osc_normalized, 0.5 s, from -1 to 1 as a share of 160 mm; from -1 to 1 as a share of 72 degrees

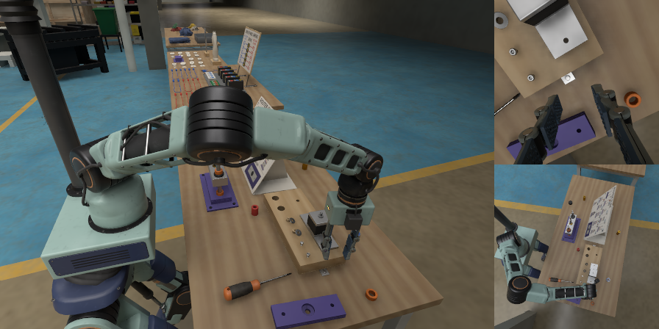R 562 -164 107, -1 0 -100, 96 -27 -1, 44. Base. Camera 194 -592 699, 22 82 -53, 96 -26 0

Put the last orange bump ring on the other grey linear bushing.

[0.400, -0.462, -0.231, 0.000, 0.000, 0.000, 0.36, 0.000, 0.000, 0.000]
